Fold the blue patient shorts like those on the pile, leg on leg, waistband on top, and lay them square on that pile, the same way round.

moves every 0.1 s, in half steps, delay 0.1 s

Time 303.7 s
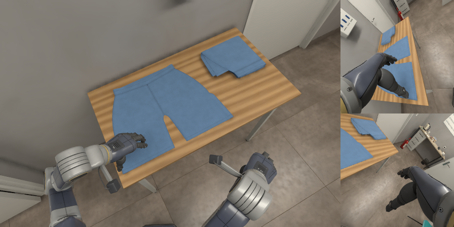C563 R549670278500600500568500573096t515488623i521606624m504606625r487607622l472604602e495673220 L455673293500600500432500427096t515512623i521394624m504394625r487393622l472396602e389681275

B508490517
B512486523
B514483529
R504500497 B517480534
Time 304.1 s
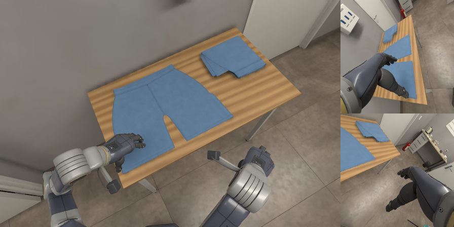C563 R549670284500600500563500578096t515488623i521606624m504606625r487607622l472604602e499673222 L454673292500600500437500422096t515512623i521394624m504394625r487393622l472396602e389681270

B519477539
B522474544
B525472550
B528470554
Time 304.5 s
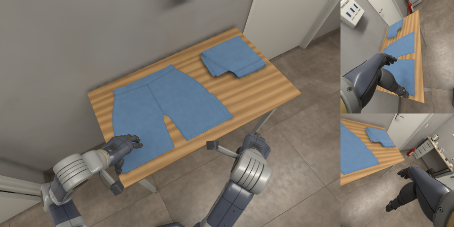C563 R547669295500600500552500585096t515488623i521606624m504606625r487607622l472604602e506673227 L452673291500600500448500415096t515512623i521394624m504394625r487393622l472396602e391681260

B530467558
B531464562
B533462567
B536461570
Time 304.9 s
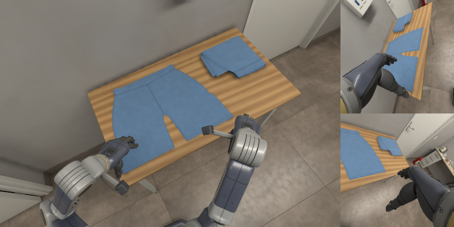C563 R543670311500600500535500594096t515488623i521606624m504606625r487607622l472604602e515673236 L450673289500600500465500406096t515512623i521394624m504394625r487393622l472396602e396682247

B538459573
B539458576
B540456578
B541455580
